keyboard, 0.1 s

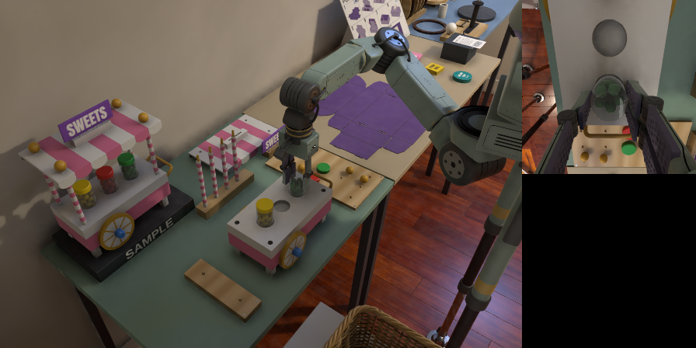R 70 776 863, 0 100 0, -77 0 63, 40. Base. Camera 936, -2 66 75, 100 3 0

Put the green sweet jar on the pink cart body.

> z11
